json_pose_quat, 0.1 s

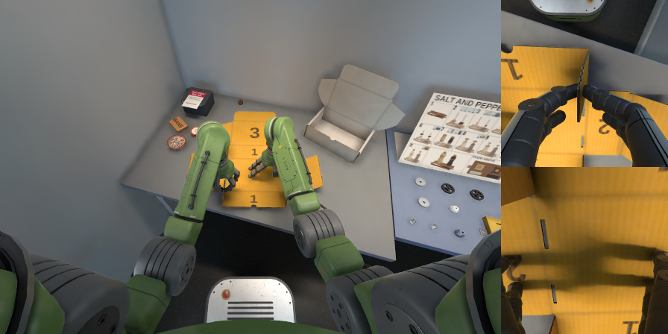R 544 -86 9, 2 1 -100, 2 100 1, 126, tips 18 -90 137, 18 85 142, -18 85 143, -18 -85 142. L 459 98 67, 0 0 -100, 1 100 0, 0, tips 18 3 145, 18 -10 147, -18 -31 147, -18 31 147. Base. Head 0 57. Camera 98 0 735, 55 0 -84, 0 -100 0
{"right": {"position": [0.544, -0.086, 0.009], "rotation": [0.010, 0.009, 1.000, 0.004], "gripper": 0.126, "thumb": [0.018, -0.090, 0.137], "index": [0.018, 0.085, 0.142], "middle": [-0.018, 0.085, 0.143], "ring": [-0.018, -0.085, 0.142]}, "left": {"position": [0.459, 0.098, 0.067], "rotation": [0.001, -0.005, -1.000, -0.001], "gripper": 0.000, "thumb": [0.018, 0.003, 0.145], "index": [0.018, -0.010, 0.147], "middle": [-0.018, -0.031, 0.147], "ring": [-0.018, 0.031, 0.147]}, "base": [0.000, 0.000, 0.000], "head": [-0.002, 0.994]}

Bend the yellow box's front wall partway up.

{"right": {"position": [0.540, -0.087, -0.005], "rotation": [0.000, 0.006, 1.000, -0.005], "index": [0.018, 0.080, 0.145], "middle": [-0.018, 0.083, 0.144], "ring": [-0.018, -0.077, 0.146]}, "left": {"position": [0.479, 0.098, 0.068], "rotation": [0.000, -0.004, -1.000, -0.001], "thumb": [0.018, -0.007, 0.141], "index": [0.018, 0.006, 0.140], "middle": [-0.018, -0.032, 0.147], "ring": [-0.018, 0.032, 0.147]}}
